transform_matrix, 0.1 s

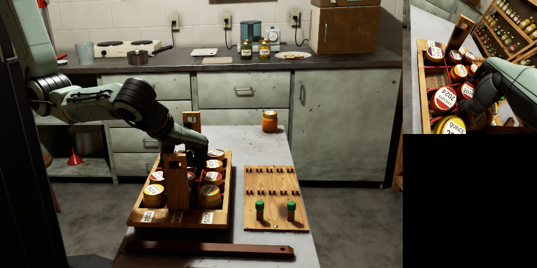R 555 2 83, 0 0 -100, 45 89 0, 36, tips 20 17 149, 19 93 150, 8 53 79, -13 50 71. Base. Camera 952 -715 531, -40 83 -38, 91 42 -5
matrix: -0.894 0.447 0.000 0.555 0.447 0.894 0.003 0.002 0.001 0.002 -1.000 0.083; gripper: 0.036; thumb: 0.020 0.017 0.149; index: 0.019 0.093 0.150; middle: 0.008 0.053 0.079; ring: -0.013 0.050 0.071
base: 0.000 0.000 0.000

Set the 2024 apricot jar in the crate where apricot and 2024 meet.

thumb: 0.020 0.018 0.149; index: 0.020 0.094 0.150; middle: 0.008 0.052 0.087; ring: -0.013 0.048 0.078
